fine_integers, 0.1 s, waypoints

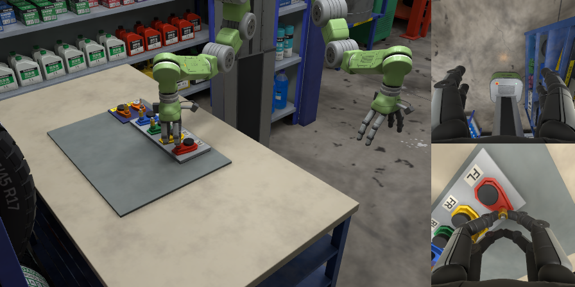R 268 -542 73, 0 0 -100, 84 -54 0, 8, tips 18 -12 146, 18 12 146, -18 5 142, -18 -4 143. L 601 57 76, 0 0 -100, 0 -100 0, 126, tips 18 74 147, 18 -74 147, -18 -74 147, -18 74 147. Base. Camera 1335 -1005 826, -72 42 -55, 51 86 -1
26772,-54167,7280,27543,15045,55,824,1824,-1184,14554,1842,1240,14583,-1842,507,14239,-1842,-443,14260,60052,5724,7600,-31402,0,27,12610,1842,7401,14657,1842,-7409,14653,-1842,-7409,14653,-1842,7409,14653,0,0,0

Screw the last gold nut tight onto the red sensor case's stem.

26255,-53580,7108,30166,8672,30,0,1853,1701,12811,1842,-2810,11822,-1842,-2556,12051,-1842,2634,12065,60115,5727,7585,-31413,3,11,12610,1842,7402,14657,1842,-7410,14652,-1843,-7410,14652,-1843,7409,14653,0,10,0
